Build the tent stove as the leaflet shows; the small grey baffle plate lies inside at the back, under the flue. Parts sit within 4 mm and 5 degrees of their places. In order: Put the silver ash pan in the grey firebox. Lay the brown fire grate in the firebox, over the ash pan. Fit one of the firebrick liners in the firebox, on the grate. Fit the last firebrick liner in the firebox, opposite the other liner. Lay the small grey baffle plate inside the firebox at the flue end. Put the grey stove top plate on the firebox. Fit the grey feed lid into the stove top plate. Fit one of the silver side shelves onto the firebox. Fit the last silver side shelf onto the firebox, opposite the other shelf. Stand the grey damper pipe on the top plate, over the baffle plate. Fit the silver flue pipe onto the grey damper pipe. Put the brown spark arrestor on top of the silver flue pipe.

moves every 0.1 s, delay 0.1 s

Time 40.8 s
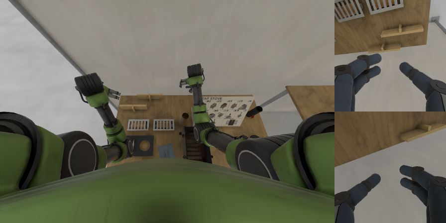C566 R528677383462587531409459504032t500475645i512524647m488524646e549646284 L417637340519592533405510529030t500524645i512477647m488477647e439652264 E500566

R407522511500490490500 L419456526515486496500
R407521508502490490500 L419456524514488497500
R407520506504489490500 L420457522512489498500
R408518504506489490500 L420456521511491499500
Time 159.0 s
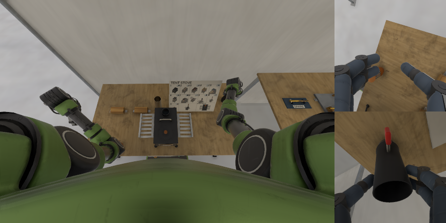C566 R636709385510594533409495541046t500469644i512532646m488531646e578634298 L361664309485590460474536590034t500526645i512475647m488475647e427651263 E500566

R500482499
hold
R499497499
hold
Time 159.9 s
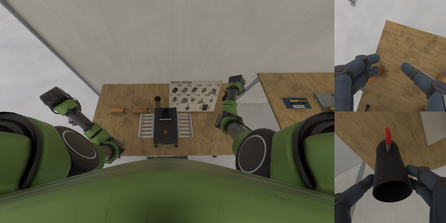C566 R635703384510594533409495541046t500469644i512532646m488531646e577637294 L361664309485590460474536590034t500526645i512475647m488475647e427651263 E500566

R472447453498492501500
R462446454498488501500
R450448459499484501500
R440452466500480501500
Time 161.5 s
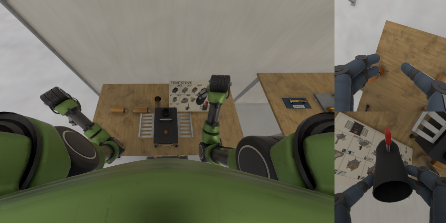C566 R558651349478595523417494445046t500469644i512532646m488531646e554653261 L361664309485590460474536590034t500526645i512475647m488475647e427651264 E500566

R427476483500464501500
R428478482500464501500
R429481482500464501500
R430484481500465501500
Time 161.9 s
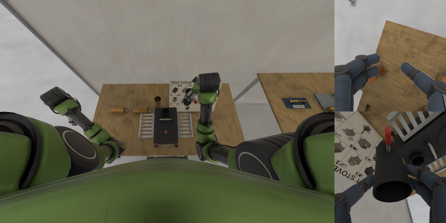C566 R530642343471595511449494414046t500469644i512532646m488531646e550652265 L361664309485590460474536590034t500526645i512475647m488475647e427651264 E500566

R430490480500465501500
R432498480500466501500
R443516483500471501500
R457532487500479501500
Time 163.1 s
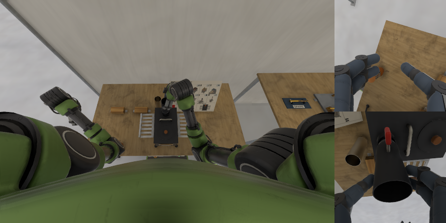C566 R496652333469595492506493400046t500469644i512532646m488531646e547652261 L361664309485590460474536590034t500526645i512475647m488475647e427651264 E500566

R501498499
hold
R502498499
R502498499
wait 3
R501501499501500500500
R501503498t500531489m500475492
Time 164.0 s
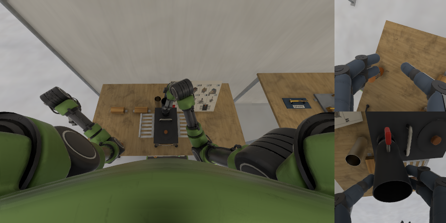C566 R496652333469595492506493400046t500469644i512532646m488531646e547652261 L361664309485590460474536590034t500526645i512475647m488475647e427651264 E500566

R501505498
R501506498
R501506499
R501506499
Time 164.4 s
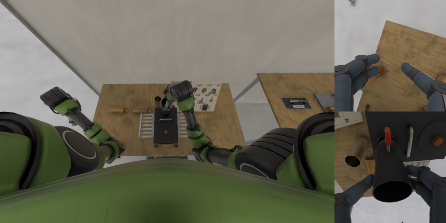C566 R496654333469595493506494400046t500469645i512532646m488531646e548652259 L361664309485590460474536590034t500526645i512475647m488475647e427651264 E500566

R501506499
R502507499
R501507499
R501507499
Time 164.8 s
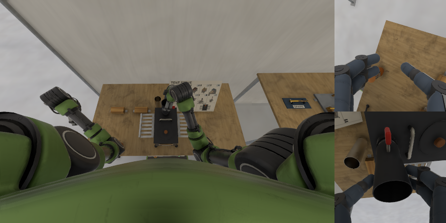C566 R496657333469595493506494400046t500469645i512532646m488531646e548653258 L361664309485590460474536590034t500526645i512475647m488475647e427651264 E500566

R501506498
R501506498
R501506499
R501506499
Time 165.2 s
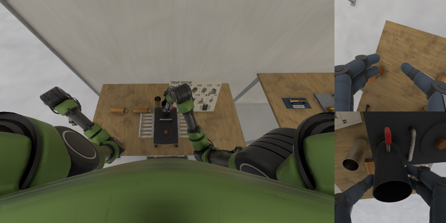C566 R496659333469595493506494400046t500469645i512532646m488531646e549653256 L361664309485590460474536590034t500526645i512475647m488475647e427651264 E500566

R502506499
R502506499
R501505499
hold
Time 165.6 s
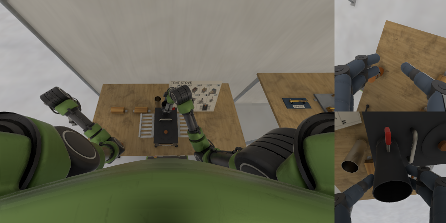C566 R496662333469595493506494400046t500469645i512532646m488531646e550653255 L361664309485590460474536590034t500526645i512475647m488475647e427651264 E500566

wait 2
Rt500518496i500485497m500486497
R501498499t500502500i500498500m500498500
Rt500499500i500501500m500501500
R501496499t500498500i500503500m500502500
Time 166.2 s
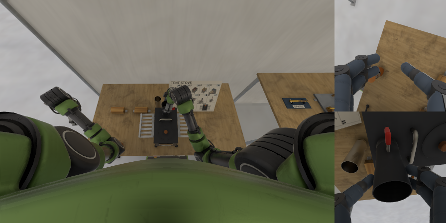C566 R496662333469595493506494400048t500467645i512533647m488532646e550653255 L361664309485590460474536590034t500526645i512475647m488475647e427651264 E500566

R501488499t500497500i500503500m500503500
R501477499t500493500i500507500m500507500
R501463499t500486500i500511500m500513500
R501454499t500489500m500511500
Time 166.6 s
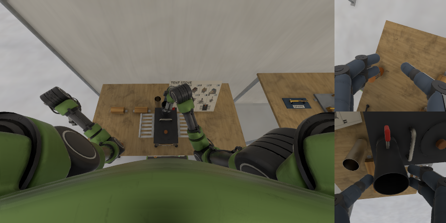C566 R496659333469595493506494400055t500464645i512536647m488535647e549653256 L361664309485590460474536590034t500526645i512475647m488475647e427651264 E500566

R501456499
R501464499
R501478499
hold
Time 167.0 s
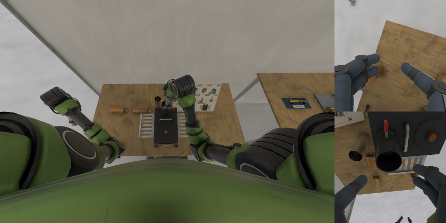C566 R496644333469595493506494400076t500453645i512545647m488545647e545651265 L361664309485590460474536590034t500526645i512475647m488475647e427651264 E500566

hold
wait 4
R500500499
hold
R501500499
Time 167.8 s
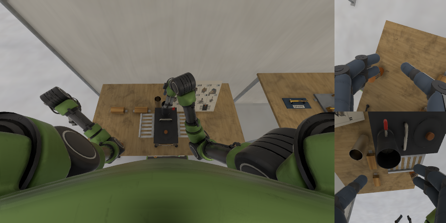C566 R496642333469595493506494400076t500453645i512546647m488546647e543651267 L361664309485590460474536590034t500526645i512475647m488475647e427651264 E500566

hold
hold
R501500499 B501503500
B504511500
B508524500
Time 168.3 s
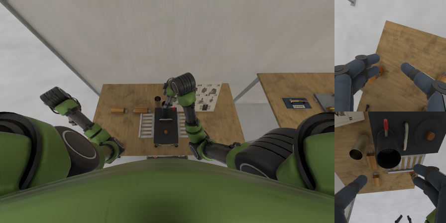C566 R496643333469595493506494400076t500453645i512546647m488546647e543651267 L361664309485590460474536590034t500526645i512475647m488475647e427651264 E500566

B512536500
B515547499
B518555499
B519560500
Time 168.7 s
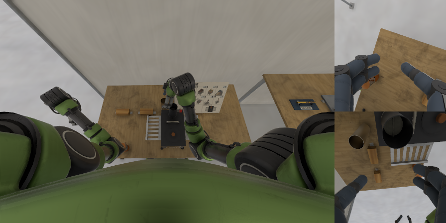C566 R495643333469595493506494400076t500453645i512546647m488546647e545651266 L360664310485590460474536590034t500526645i512475647m488475647e429651263 E500566

B520560500
B519558500
B518553499
B515546499
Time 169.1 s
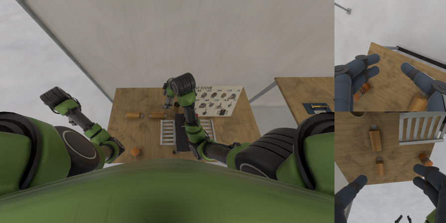C566 R496643333469595493506494400076t500453645i512546647m488546647e547651266 L361664309485590460475536590034t500526645i512475647m488475647e431651263 E500566

B512536500
B508525500
B504512500
hold
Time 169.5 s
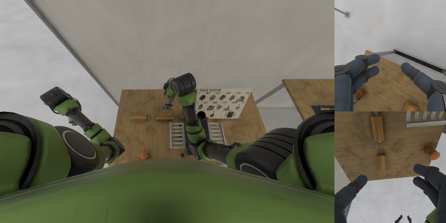C566 R497643333469595493506494400076t500453645i512546647m488546647e546651266 L362665309485590459475536590034t500526645i512475647m488475647e430651263 E500566

hold
hold
hold
hold
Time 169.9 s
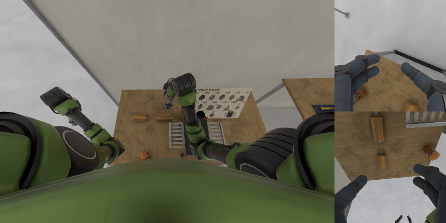C566 R496643333469595493506494400076t500453645i512546647m488546647e543651267 L361664309484590460474536590034t500526645i512475647m488475647e426651264 E500566

hold
hold
hold
hold
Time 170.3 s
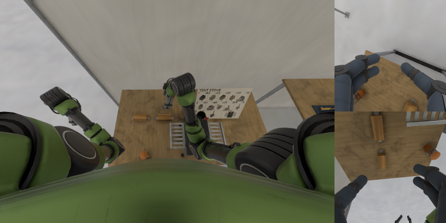C566 R496643333469595493506494400076t500453645i512546647m488546647e544651267 L361664309485590460474536590034t500526645i512475647m488475647e428651264 E500566

hold
hold
hold
R515502502499504500500 L509504506499509498500t500507500i500493500m500493500
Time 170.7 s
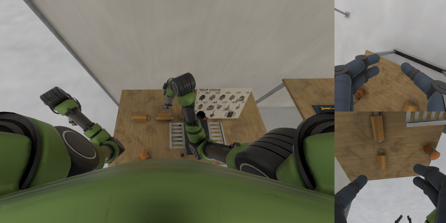C566 R496643333469595493506494400076t500453645i512546647m488546647e543651267 L361664309485590460474536590034t500526645i512475647m488475647e427651264 E500566

R532505506497508499500 L519509513497518496500t500516500i500485500m500484500
R557509511495516499500 L531516522496530494500t500523500i500477500m500477500
R576512515493521499500 L538519527495538492500i500482500
R590514516492526499500 L543522530496543491500t500510500
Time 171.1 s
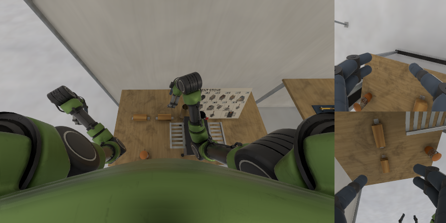C566 R508645336469595493495490401076t500453645i512546647m488546647e546651266 L367668314480590460496540592069t500544645i512458647m488458647e429651264 E500566

R597515516492529499500 L545523531497545491500
R599515513492530499500 L545524531499545491500
R599516508492530499500 L546524530500546491500
R596516502493529500500 L548524529501546491500
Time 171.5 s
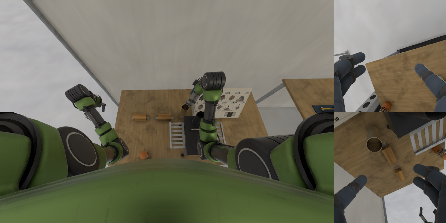C566 R539650341466594494463481409076t500453645i512546647m488546647e553652264 L381676325470591470546541579081t500550645i512451647m488451647e433652262 E500566

R595517496493528500500 L550523528503545491500
R595518488493528501500 L552522527504545490500
R596519482493528501500 L554522526506545490500
R597519476494529501500 L556522525508545489500
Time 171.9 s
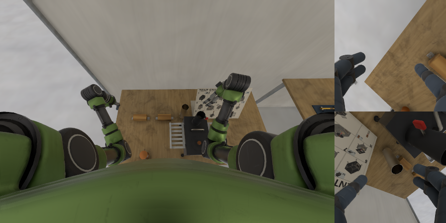C566 R570655340463593497437473427076t500453645i512546647m488546647e558652264 L398684335469594489583533544082t500550645i512451647m488451647e437652260 E500566

R597519473494529501500 L558522523510544489500
R594518470496528501500 L561521521512543488500
R588517470497526501500 L563520518514542487500
R572514474498521500500 L565518515515542486500
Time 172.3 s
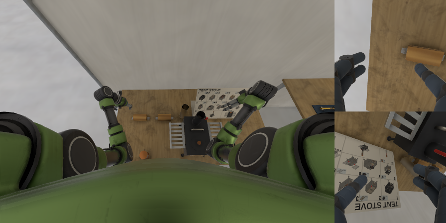C566 R602662331461592504418467453076t500453645i512546647m488546647e565652263 L418691344481597513598519500082t500550645i512451647m488451647e439653258 E500566

R554510481498516500500 L567516512516541484500
R531506489 L569514508517540483500
L570512506518539481500
R503500498500501499500 L570510502519537479500
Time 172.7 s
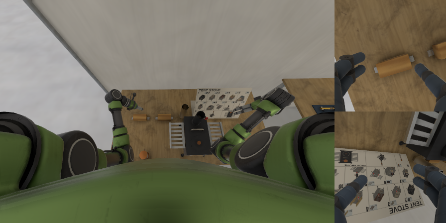C566 R618665326461592509412465469076t500453645i512546647m488546647e570651263 L438696348505595531592508461082t500550645i512451647m488451647e441653255 E500566

R500499499 L571509499519536477500
L571506495520534475500
L571505493520533473500
L572503490520531470500
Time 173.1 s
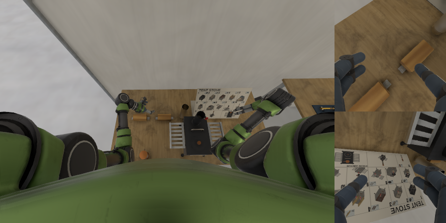C566 R619665326462592510411466469076t500453645i512546647m488546647e571651263 L466699349548578541565500424082t500550645i512451647m488451647e442653254 E500566

L572502488518529468500
L574501487517528466500
L576501487514526466500
L576504490511521471500
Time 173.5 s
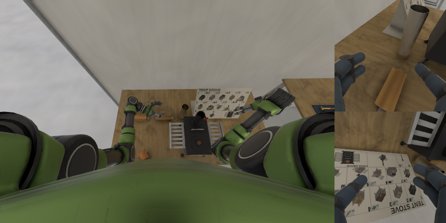C566 R619665326462592510411466469076t500453645i512546647m488546647e570651263 L492699345584545531535499406082t500550645i512451647m488451647e442653259 E500566

L572508494506516478500
L558510499503509487500
L542510502
L524507502
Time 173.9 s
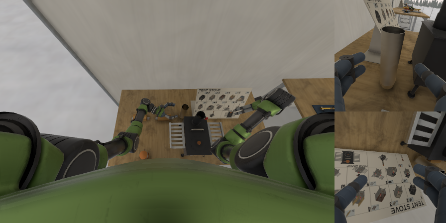C566 R619665326462592510411466469076t500453645i512546647m488546647e570651263 L515701342596521518518500402082t500550645i512451647m488451647e446650273 E500566

hold
hold
hold
hold
hold
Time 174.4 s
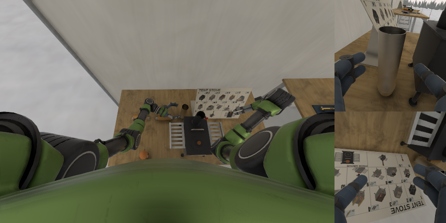C566 R619665326462592510411466469076t500453645i512546647m488546647e570651263 L519703343596521517518500402082t500550645i512451647m488451647e449649277 E500566

R499499499
R498499499 L499499500
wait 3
L499500499
hold
hold
L508502501t500495500i500505500m500505500
